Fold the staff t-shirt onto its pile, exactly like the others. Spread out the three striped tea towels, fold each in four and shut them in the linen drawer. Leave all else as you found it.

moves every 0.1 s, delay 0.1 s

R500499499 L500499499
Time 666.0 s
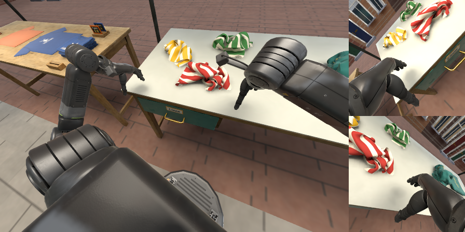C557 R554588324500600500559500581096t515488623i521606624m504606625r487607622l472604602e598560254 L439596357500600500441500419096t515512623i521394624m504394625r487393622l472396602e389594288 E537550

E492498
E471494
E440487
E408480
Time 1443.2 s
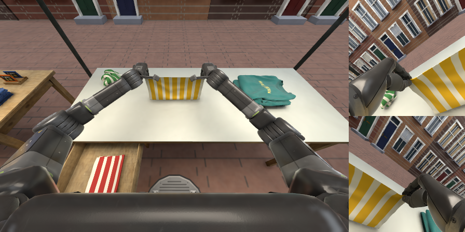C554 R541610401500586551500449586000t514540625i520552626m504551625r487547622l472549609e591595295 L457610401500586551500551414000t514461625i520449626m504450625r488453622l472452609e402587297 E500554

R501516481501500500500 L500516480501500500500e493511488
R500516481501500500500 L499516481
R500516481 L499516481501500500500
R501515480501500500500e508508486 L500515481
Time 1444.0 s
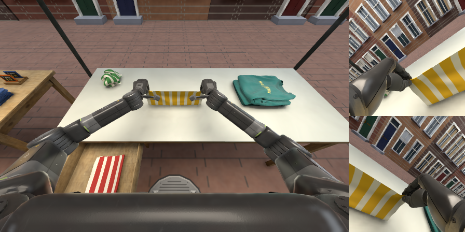C554 R541623386500585553500447585000t514540624i520552626m504551625r487547622l472549609e597602284 L457623386500585553500553415000t514461625i520449626m504450625r488453622l472452609e397595288 E500554

R500515479 L499515479
R500515479501500500500 L500515479501500500500
R501514479 L500514479e494506488
R501514480501500500500 L500514479501500500500e494505488
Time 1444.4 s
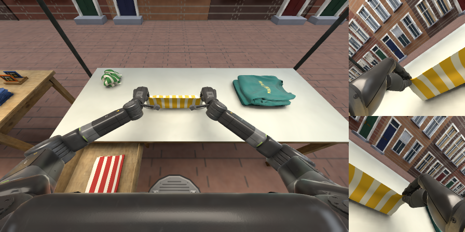C554 R541630378499584554500446584000t514540624i520552626m504551625r487547622l472549609e599606277 L457630378500584554500554416000t514461625i520449626m504450625r488453622l472452609e395599282 E500554

R500514480501500499500 L500514480501500500500
R500514479e504505485 L500514479501500500500
R500514479501500500500e505505484 L499514479501500500500
R500514479e504506483 L499514479501500500500
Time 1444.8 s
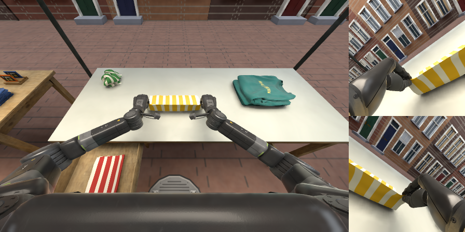C554 R541637369500583555500445583000t514540624i520552626m504551625r487547622l472549609e601610269 L457637369500583555500555417000t514461625i520449626m504450625r488453622l472452609e392603275 E500554

R500514479501500500500e503506483 L499514479501500500500
R501513479e503505483 L500513479501500500500
R501513479501500500500e503505483 L500513479501500500500
R501513479e503505483 L500513479501500500500
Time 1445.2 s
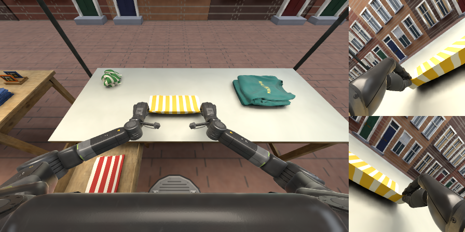C554 R541642362500583556500444583000t514540624i520552626m504551625r487547622l472549609e602612264 L457642361500583556500556417000t514461625i520449626m504450625r488453622l472452609e391605270 E500554

R500512478501500500500e503504483 L500512479
R500512478e503503483 L500512478501500501500
R500512479501500500500e502503483 L499512478
R500512479e502503483 L500512478501500500500
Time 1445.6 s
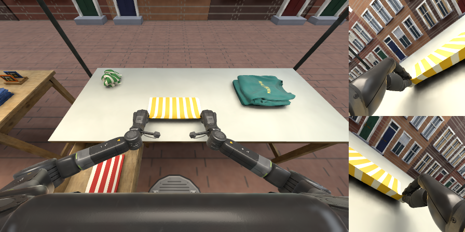C554 R541648352500582558500442582000t514540624i520552626m504551625r487547622l472549609e603614255 L457648351500582558500558418000t514461625i520449626m504450625r488453622l472452609e390607263 E500554

R500512478501500500500e502503483 L500511479
R501512478e503502483 L500511478
R500511478e502501484 L499511479
R500508482e502500487 L499509482501500500500
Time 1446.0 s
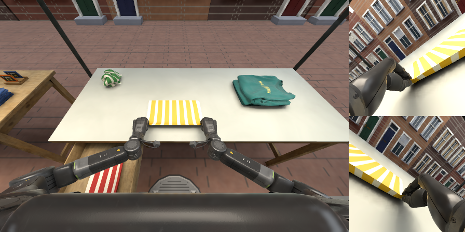C554 R541652344500581558500442581000t514540624i520552626m504551625r487547622l472549609e604615249 L457652343500581558500558419000t514461625i520449626m504450625r488453622l472452609e389608259 E500554

R500506487e501500491 L500506488
R501503494501500499500 L500503494
hold
R501500501500500500500
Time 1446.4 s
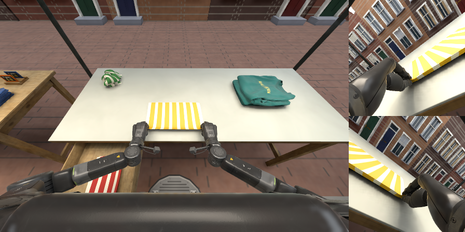C554 R541655339500581559499441581000t514540624i520552626m504551625r487547622l472549609e605615245 L457654339500581559500559419000t514461625i520449626m504450625r488453622l472452609e389609255 E500554

hold
hold
Rt505531485i499481492m501492496r500501500 Lt505467484l500499500
Rt503519491i500491496m500500498r500507501l498506501 Lt503479491i500507497m500500498r499493501l499494501
Rt501498498i501507499m500511500r500517501l498514501 Lt501501498i501492501m499487501r500487501l498482501
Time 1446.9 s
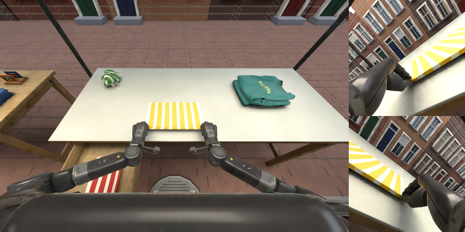C554 R541655339500581559500441581000t515540625i521552626m504551625r487547622l472549609e605615245 L457655339500581559500559419000t514461625i520449626m504450625r488453622l472451609e389609255 E500554

Rt500485499i500516500m500520501r500518500l500521501 Lt501515499i500483499m500483500r499480500l499480501
Rt500482501i500519499m500517501r501512499l501516500 Lt500519500i499483500m500486500r501486499l501483499
Rt500485501r501508499l501508499 Li500486499m500490500
Rt500494501i500506500r500506500l501504499 Lt500506500i500495499r501494500
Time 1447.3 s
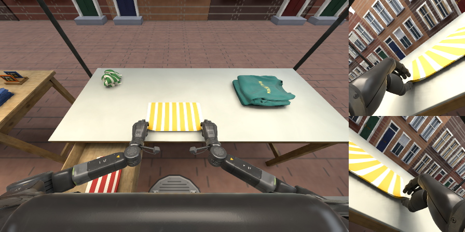C554 R541655339500581559500441581028t515526624i521568625m504569625r488566622l471570610e605615245 L456655339500581559500559419026t515474624i521432626m504434625r487434622l472429610e389609255 E500554

Rt500499500i500501500 Li500499499r500496500
Rr500502500
hold
hold
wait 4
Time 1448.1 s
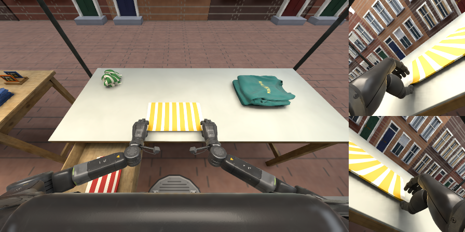C554 R541655339500581559500441581033t515523624i521571625m504571625r488571622l472572609e605615245 L457654339500581559500559419033t515477624i521429625m504430625r488429622l472427609e389609255 E500554

R499500501 L500500501
hold
R500500501
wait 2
R502499494 L499499494
R504499488 L497499488
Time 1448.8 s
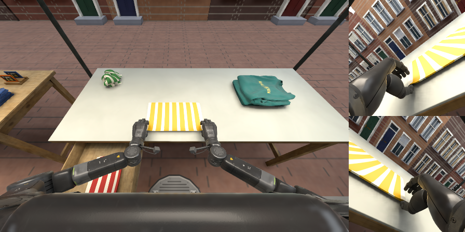C554 R541655338500581559500441581033t515523624i521571625m504571625r488571622l472572609e605615245 L456654338500581559500559419033t515477624i521429625m504430625r488429622l472427609e388609255 E500554

R504498485 L496499485
R503496486499499500500 L496497486499501500500
R502490490497497500500 L498490489496503500500
R501484495494496500500 L499483494494505500500
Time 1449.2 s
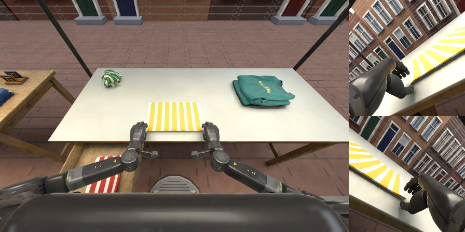C554 R543653333499581558499442581033t515523624i521571625m504571625r488571622l472572609e607613242 L455654333501582558499558418033t515477624i521429625m504430625r488429622l472427609e386608252 E500554

R500478498493495500500 L499478498493505501500
R500477498493494499500 L500477500493506501500
R499479498493491499500e520477515 L501479502493509501500
R498483498493488499500 L502481503494512501500
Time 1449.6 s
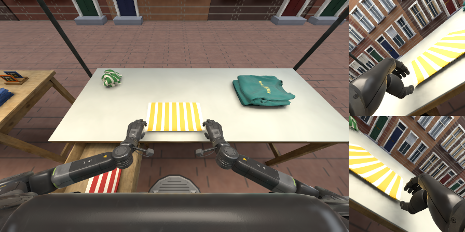C554 R543645331496587550492450586033t515523624i521571625m504571625r488571622l472572609e613607244 L455645332504587550492550414033t515477624i521429625m504430625r488429622l472427609e381601254 E500554

R495484497494487498500 L503482506494513502500
R492485496494486498500 L505483508494513502500
R489486497494486498500 L508484510494513502500
R487487498494487498500 L510484511493514502500e495478521
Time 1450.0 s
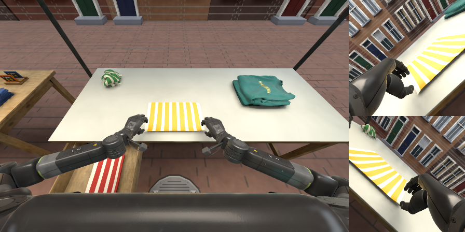C554 R540639329489591540474458587033t515523624i521571625m504571625r488571622l472572609e620598250 L457638334510591540474542413033t515477624i521429625m504430625r488429622l472427609e375592258 E500554

R485488497493487498500 L511485514493514502500
R484490497494487499500 L511487516494513501500
R486492497495489499500 L510490514495510501500
R489495498496492499500 L508492510496507501500
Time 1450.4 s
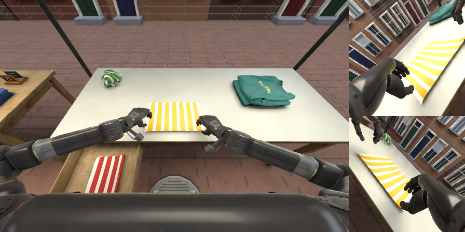C554 R533634327485595529455467583033t515523624i521571625m504571625r488571622l472572609e622591259 L462632339515595529456532416033t515477624i521429625m504430625r488429622l472427609e375583269 E500554

R494497499 L505495505498504500500
hold
R500499499
L499499500
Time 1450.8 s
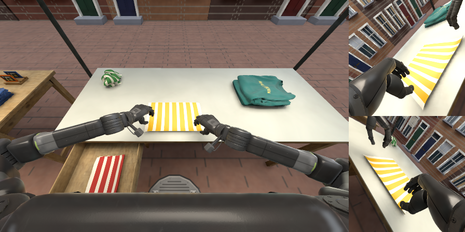C554 R531634327485595527452469582033t515523624i521571625m504571625r488571622l472572609e622591260 L464631340516595526452531417033t515477624i521429625m504430625r488429622l472427609e375582271 E500554

hold
B504498500
B515493500
B528488500
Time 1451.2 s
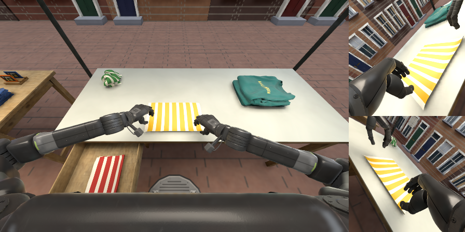C554 R532633328485595527452469582033t515523624i521571625m504571625r488571622l472572609e623591263 L464631341516595527453531418033t515477624i521429625m504430625r488429622l472427609e376582273 E500554

B534486501
B529487501
B517492500
hold
